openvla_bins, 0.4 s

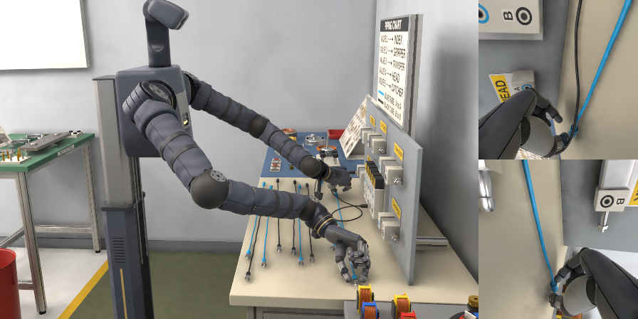R 290 294 1172, -2 82 -58, 99 -7 -14, 8, tips 12 30 125, 15 63 126, 6 43 74, -10 40 66, -21 39 60. L 381 113 1778, 15 43 89, -99 7 14, 8, tips 15 -30 124, 15 -64 125, 7 -43 74, -10 -41 66, -21 -39 60. Base. Camera 604, -3 -97 -26

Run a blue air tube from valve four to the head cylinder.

128 128 128 127 129 128 22 130 128 128 128 128 127 128 128 128 128 128 128 128 128 128 121 134 128 128 128 128 20 128 128 128 128 128 128 128 128 128 128 128 128 128 128 128 128 128 128
